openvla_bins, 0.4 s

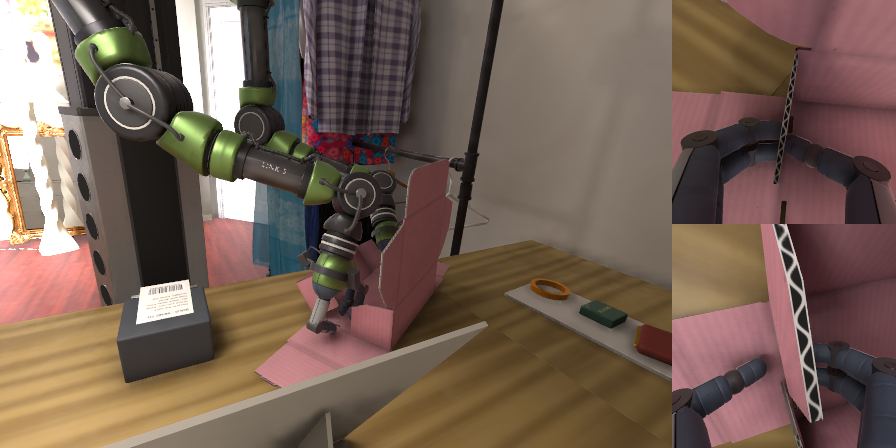R 8 182 597, 8 88 47, 61 -42 68, 29, tips 0 -24 129, 12 22 131, -12 22 130. L 184 129 758, 51 86 0, -52 30 -80, 0, tips 0 6 127, 12 -7 129, -12 -8 130. Base. Camera 1174, 4 -95 -32

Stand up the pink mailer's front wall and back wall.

129 117 124 128 128 128 60 128 128 128 128 128 128 128 128 128 128 128 128 128 128 128 0 128 128 129 128 128 128 128 128 127 128 128 128
